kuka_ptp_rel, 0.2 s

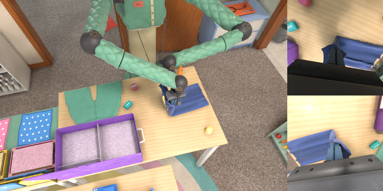R joints 101 14 -119 89 -82 70 65, 805 49 937, 1 -12 -99, 10 -99 12, 2. L joints 77 37 -89 116 77 -82 86, 652 33 938, 1 -11 -99, -10 99 -11, 3. Torso joints 729. Base. Camera 1386 -184 2048, -52 5 -85, 18 98 -5

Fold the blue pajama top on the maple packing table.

R: GRIP(2.9)
L: PTP_REL {A1 0.02, A2 -0.06, A3 -0.01, A4 -0.04, A5 0.01, A6 -0.03, A7 0.02}
L: GRIP(0.0)
SET_base({forward -0.1, left 0.2, turn_left 0.07})
